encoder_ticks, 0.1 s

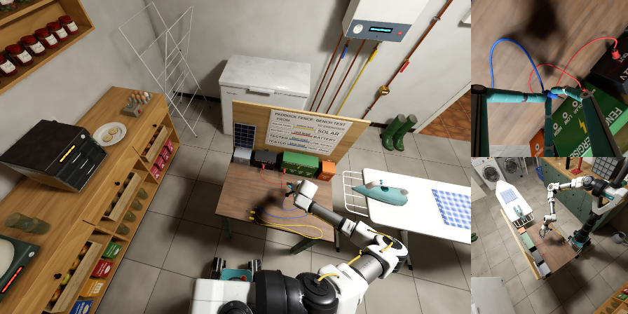R joints 47 63 -80 110 37 -57 62, 588 -334 874, 44 -1 -90, 90 -2 44, 11, tips 0 -13 167, 11 3 201, -11 3 200. Torso joints 487. Base. Camera 47 -6 2000, 56 4 -83, 6 -100 -1
2586,2766,1143,3302,2469,1405,2759,11,0,-13,167,11,3,201,-11,3,200,487,0,0,2048

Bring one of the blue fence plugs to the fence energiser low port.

2589,2746,1160,3206,2485,1416,2780,15,0,-13,167,-13,-1,191,13,-1,191,487,0,0,2048
